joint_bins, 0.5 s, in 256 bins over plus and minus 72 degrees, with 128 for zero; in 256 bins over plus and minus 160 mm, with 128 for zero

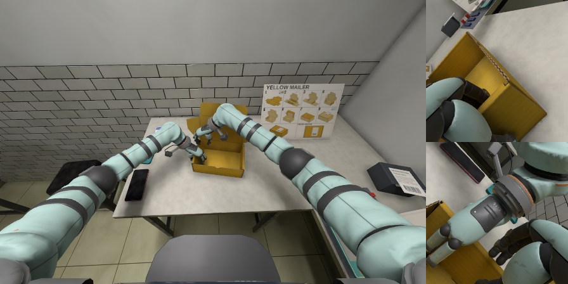R joints 62 14 -44 59 93 -77 -22, 542 46 956, 6 -1 -100, 12 99 -1, 30, tips 13 18 104, 18 60 105, 3 60 105. L joints 50 28 -47 66 111 -83 -44, 489 77 877, -1 0 -100, 14 99 0, 22, tips 12 -22 104, 17 -56 105, 3 -57 105. Torso joints 337. Base. Head 0 46. Camera 96 1 1465, 66 0 -75, 0 -100 0

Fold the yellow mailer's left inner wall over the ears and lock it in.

128 127 128 128 127 129 128 96 128 128 128 128 128 128 128 128 128 128 128 128 128 128 128 128 18 128 124 126 128 130 127 128 130 127 128 128 128 128 128 128
